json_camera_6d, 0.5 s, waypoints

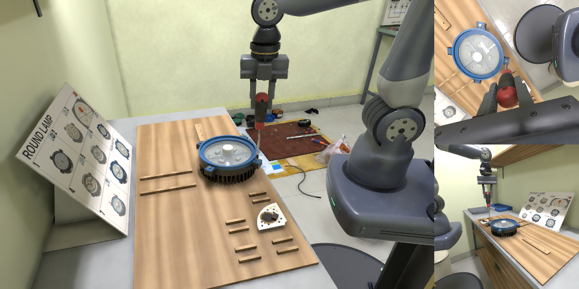R 114 -105 728, 2 85 52, 100 3 -9, 31. Camera 545, -2 -85 -52
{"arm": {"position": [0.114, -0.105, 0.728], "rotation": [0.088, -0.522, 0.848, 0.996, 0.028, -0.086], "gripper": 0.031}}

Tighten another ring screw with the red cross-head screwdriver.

{"arm": {"position": [0.115, -0.100, 0.731], "rotation": [-0.109, -0.516, 0.850, 0.994, -0.077, 0.080], "gripper": 0.022}}
